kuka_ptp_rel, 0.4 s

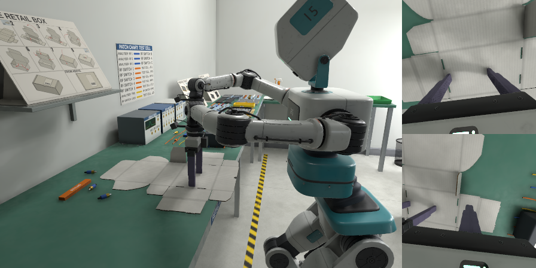R joints 113 37 -109 85 -68 82 -130, 522 -187 80, 2 10 -99, -10 -99 -10, 0. L joints 94 14 -92 81 -86 89 -119, 492 28 15, 0 0 -100, -9 -100 0, 110. Torso joints 226. Base. Camera 351 1033 461, 11 -96 -26, -99 -12 -1

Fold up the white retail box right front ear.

R: PTP_REL {A1 4.46, A2 9.18, A3 -3.85, A4 22.77, A5 -4.00, A6 -2.73, A7 12.35}
L: PTP_REL {A1 0.05, A2 -0.01, A3 0.04, A4 -0.05, A5 0.06, A6 0.07, A7 -0.04}
